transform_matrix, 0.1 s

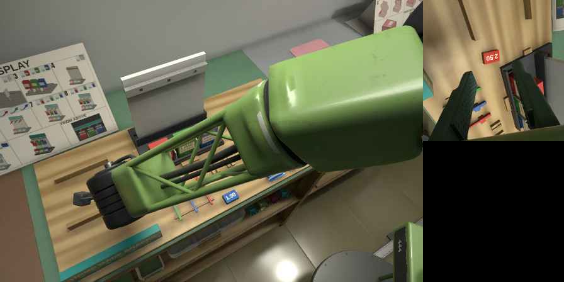R 922 124 165, 38 -32 -87, 67 -55 49, 45. Base. Camera 646 336 806, 17 -55 -82, -93 -36 5
matrix: 0.638 0.671 0.377 0.922 0.770 -0.553 -0.320 0.124 -0.006 0.495 -0.869 0.165; gripper: 0.045
base: 0.000 0.000 0.000

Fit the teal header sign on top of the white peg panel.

matrix: 0.638 0.720 0.273 0.919 0.770 -0.597 -0.226 0.162 0.000 0.354 -0.935 0.150
